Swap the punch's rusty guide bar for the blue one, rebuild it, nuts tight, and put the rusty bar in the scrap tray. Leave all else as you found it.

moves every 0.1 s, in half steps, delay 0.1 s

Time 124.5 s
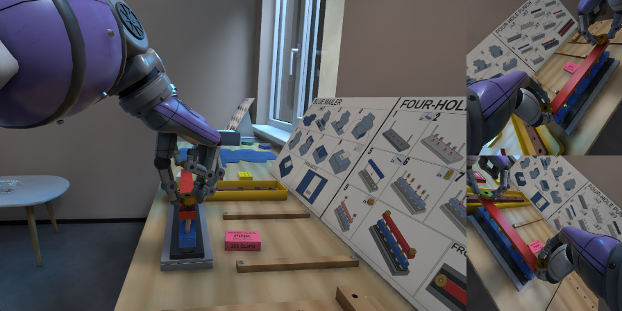C511 R485532355500600500585500552019t514528624i524563626m506563625r490543556e452498269 L476532411500600500403500524020t515471625i524436625m506436625r490457556e416487484

L500500500t501487497
hold
Rt502511497i499493498m500496498 Lt501490498m500505499
Rt501504499i500498499m500499499 Lt500497499i500501499m500502499
Rt500499500i500501500m500501500 Lt500501500i500499500m500499500
Rt500499500i500501500m500501500 Lt500501500i500498500
Rt500498500i500502500m500502500 Lt500502500i500498500m500498500
R500500500t500498500i500502500m500502500 Lt500502500i500497500m500497500
Rt501495500i500507500m500507500r500499501e501492497 Lt500505500i500495500m500494500r500501502
Ri499507500r500499505 Li500495500r500501505
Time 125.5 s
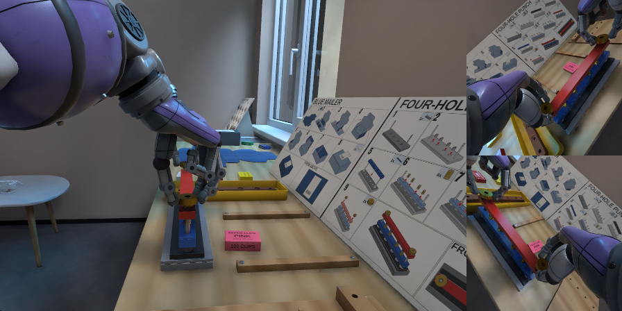C511 R485532356500600500585500552026t514525624i524566626m506566625r490543556e452498269 L476532411500600500403500524027t515475625i524433625m506433626r490457556e416487484

Rt501498500i499505500r500497506 Lr500501505
Rr500498507 Lt500501500r500501505
R504500498500496500500r500499505 L500500496500498500500r500501505
R524500489500484500500i500499500 L509500475500484500500r500501504
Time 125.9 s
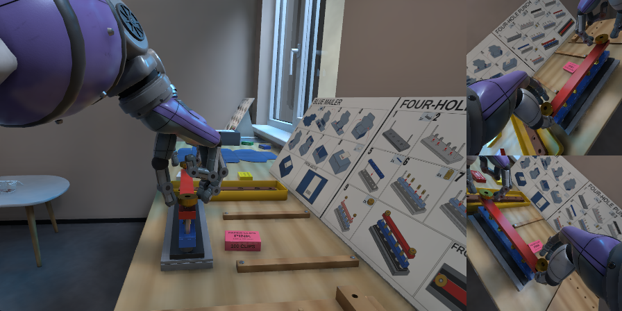C511 R485532355500600500585500553035t515522624i524572626m506571625r490540563e452497269 L476532411500600500403500524035t515478625i524429625m506429626r490458562e416487484

R537500485500472500500r500500502 L519498463500472500500r500501503
R505498518500478500500 L521498509500478500500
R459498554500488500500 L512500569500488500500
R438498538500482500500 L480500572500482500500t499499499
